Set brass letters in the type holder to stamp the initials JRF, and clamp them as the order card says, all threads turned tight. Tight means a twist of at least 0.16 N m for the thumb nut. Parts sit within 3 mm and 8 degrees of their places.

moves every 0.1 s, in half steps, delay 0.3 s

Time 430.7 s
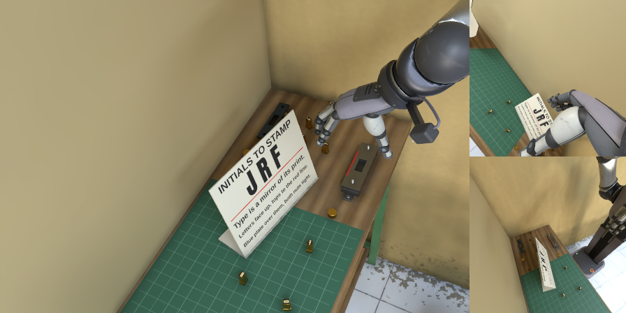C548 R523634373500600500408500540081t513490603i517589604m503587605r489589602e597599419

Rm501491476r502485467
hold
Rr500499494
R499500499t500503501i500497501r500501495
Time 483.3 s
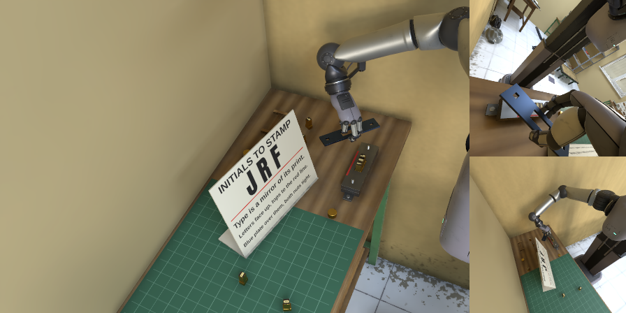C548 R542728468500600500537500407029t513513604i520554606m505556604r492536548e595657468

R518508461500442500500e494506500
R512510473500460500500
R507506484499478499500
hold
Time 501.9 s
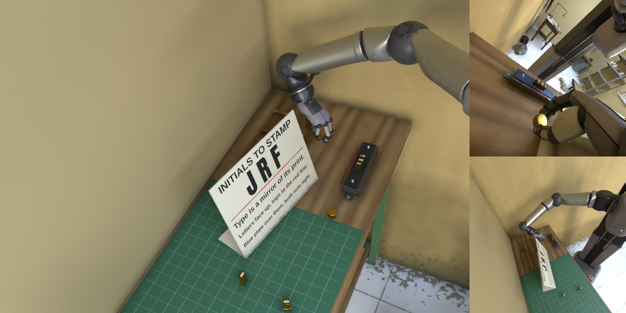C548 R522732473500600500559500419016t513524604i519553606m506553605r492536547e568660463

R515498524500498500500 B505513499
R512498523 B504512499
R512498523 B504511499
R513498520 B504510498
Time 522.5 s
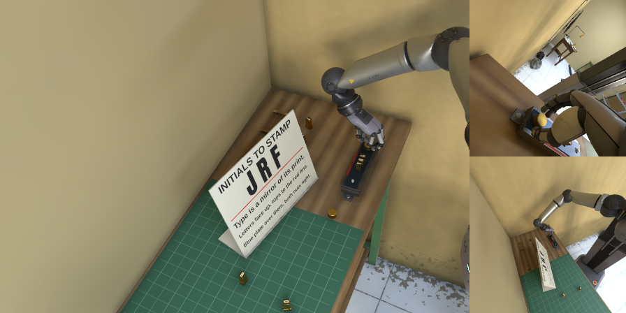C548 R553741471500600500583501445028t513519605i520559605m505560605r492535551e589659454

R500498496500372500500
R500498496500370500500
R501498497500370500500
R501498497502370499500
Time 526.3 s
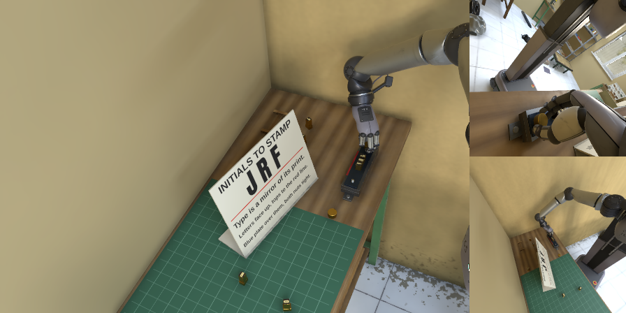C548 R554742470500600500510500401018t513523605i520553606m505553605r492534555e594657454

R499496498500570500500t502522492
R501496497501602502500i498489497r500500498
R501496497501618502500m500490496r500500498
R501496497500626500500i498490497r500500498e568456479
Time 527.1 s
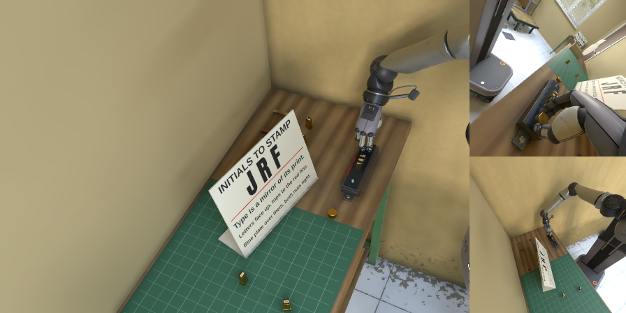C548 R554743471500600501439500421015t513526604i520552605m505553605r492534551e607652451

R504498498500628500500r500501498
R505498497500624500500
R505500497500618500500e498480496
R504498495502614499500
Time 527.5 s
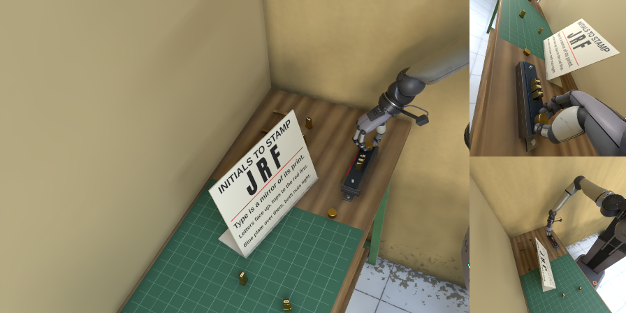C548 R554743470500600500401500489015t512526604i520552605m505553605r492534549e617643447

R504498495502612499500
R502498495502614499500
R500498496502618499500
R500496496499622498500t502519493i498488496m499488495r500501500
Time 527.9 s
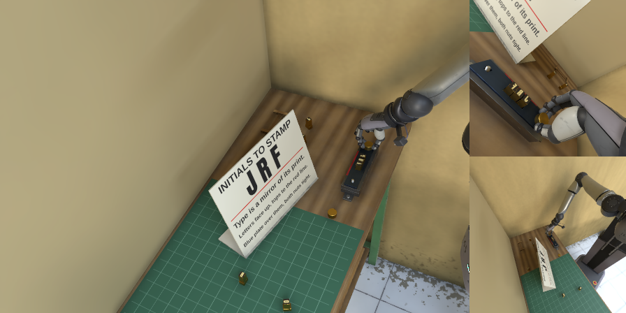C548 R554743470499600500421500561014t512527604i520553605m505554605r492535547e617639446

R498496496499626498500
R498496496501626497500
R496496497501626497500
R496496497502626499500
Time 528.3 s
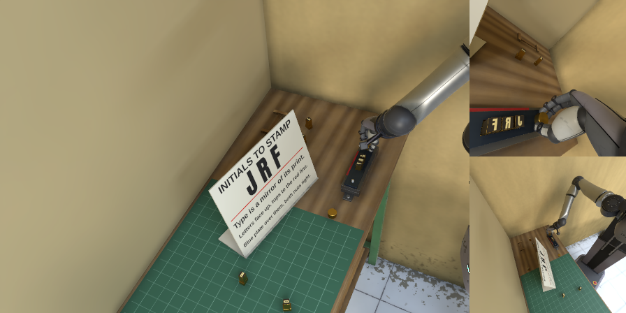C548 R554743470499600500483500598015t514527604i521554605m505554605r492536547e612645449

R499496498502626499500
R499496498500626500500
R499496498500628500500t500520492
R500494500500628500500
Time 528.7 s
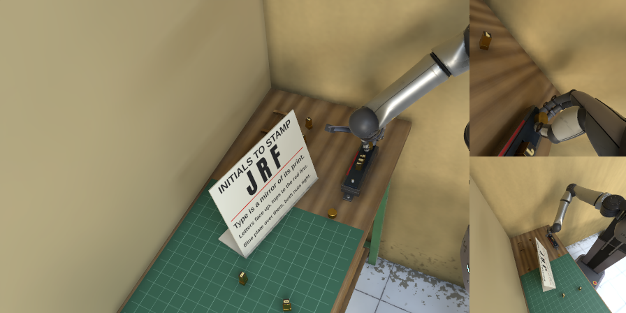C548 R554743470500600500559500581014t514526604i521553605m504553605r492536547e601654453

R500492500500626500500
R499492498500626500500
R501492497500626500500
R501492497503626501500t504521492
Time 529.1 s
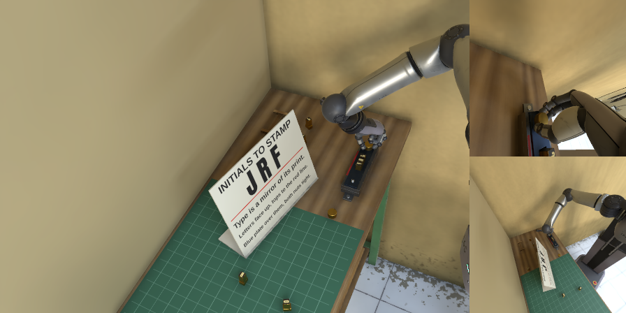C548 R553743470500600500599500513014t512526604i521552605m504553605r492536547e591658454

R501492497503626501500
R501492497500618500500
R500492496500602500500
R500492496500566500500t507521492
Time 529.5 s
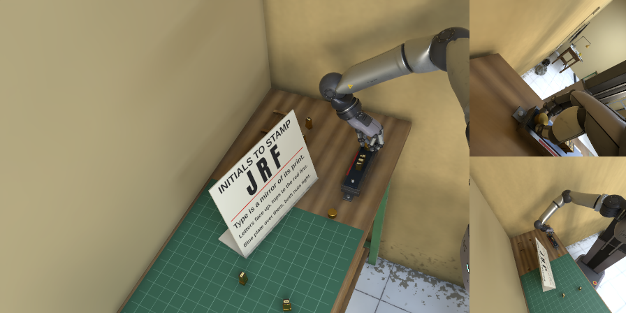C548 R553743471500600500579500438014t510526604i521552605m504553605r492536547e588659454

hold
hold
hold
hold
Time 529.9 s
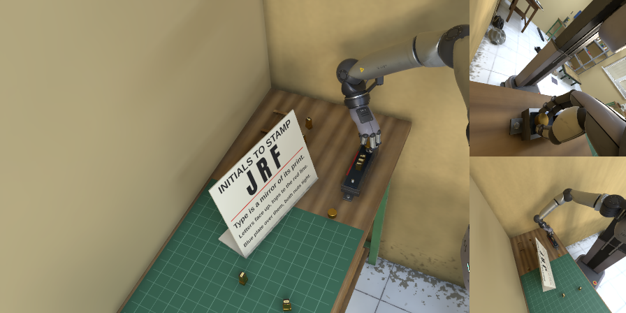C548 R554743471501600500526500403014t509526604i521552605m504553605r492536547e592658454

R500492496501522502500t508527488i497486494m500486493
R498492496501544502500t509528487i497485494
R498492496500560500500
R498492496500562500500
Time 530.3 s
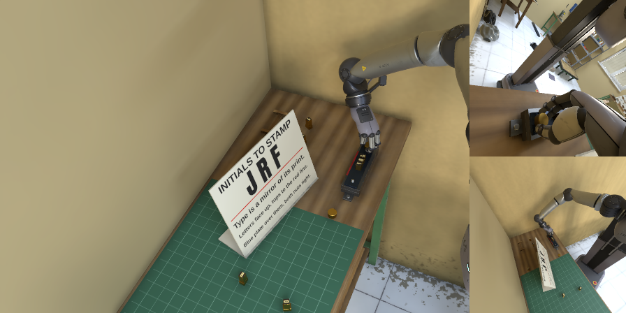C548 R554743471501600500523500403014t510526604i521552605m504553605r492536547e593658454

R498490496500564500500
R498490496501564502500
R498490496501564502500t510528487i495485493
R498490496500560500500
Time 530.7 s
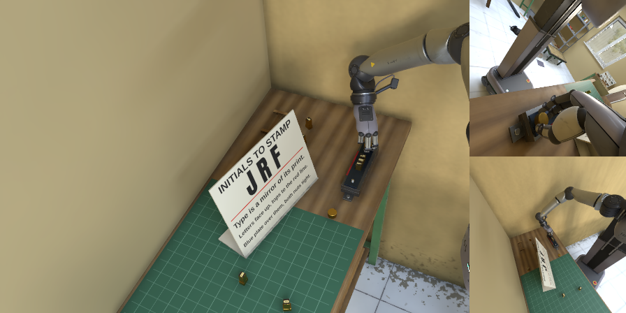C548 R554743471500600500492500400013t510527604i522551605m504552605r492536547e597657454

R498490496500542500500
Rt513528487
hold
hold
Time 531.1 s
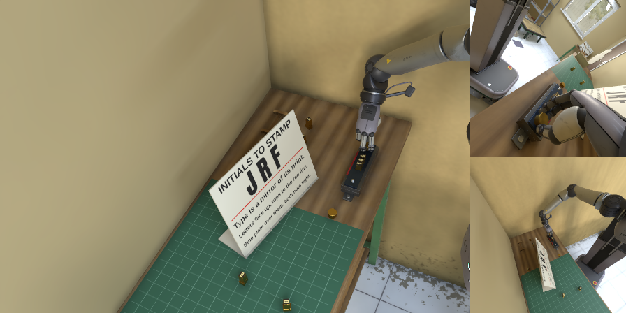C548 R554743471500600500454500411013t508527604i521551605m504553605r492536547e604654452

hold
Rt507515495i498493498m501492497
Rt500499500i500499500m500499500
Rt500499500i500501500m500501500
Rt499499500i500502500m499503500
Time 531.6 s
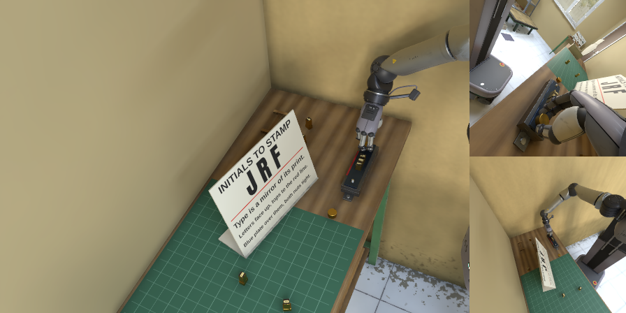C548 R554743471501600499447500416013t509526604i520551604m504553605r492536547e606654452

Rt499499499i500503499m499505499
Rt501494500i500507500m500506500r500499502
Rt502494500i500507500m501504500r500499504
Rt503497500i500504500r500499504
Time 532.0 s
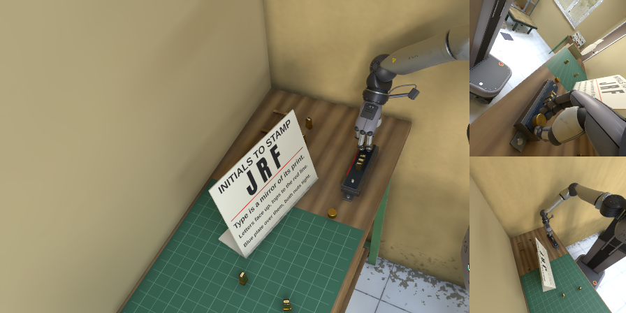C548 R553742471500600500446500416020t509522605i520554605m504556605r492536547e606653452

Ri500501500r500499505
Rm501500500r500499504
R499498498500488500500r500499503
R499498498500464500500
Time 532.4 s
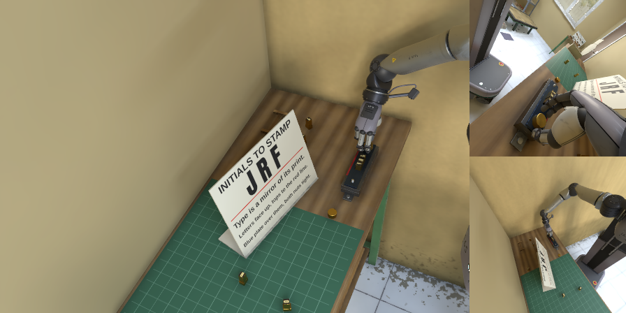C548 R553742471500600500446500416030t511518604i520560605m504560605r492535551e606653452

R497498499502440499500r500500501
R497498499502422499500
R499498498500420500500
R499498498500426500500
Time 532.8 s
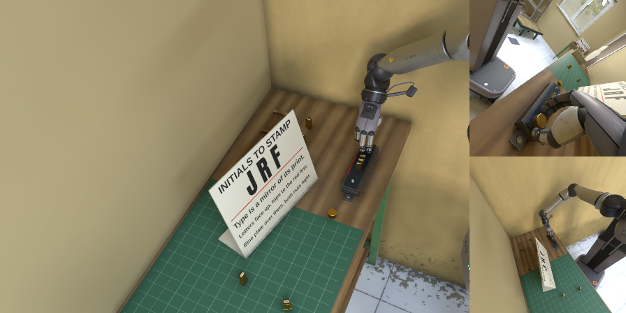C548 R554742471500600500458500409030t512518604i520560605m505560605r492534555e605654452

R499498498500444500500
hold
hold
R501498497500498500500
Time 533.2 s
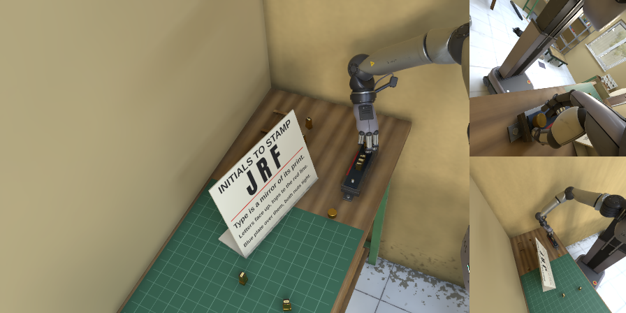C548 R553742471500600500505500400030t512518604i520560605m505560605r492534555e596657454

hold
hold
hold
hold
R498502496t501504500i500496500m500495500
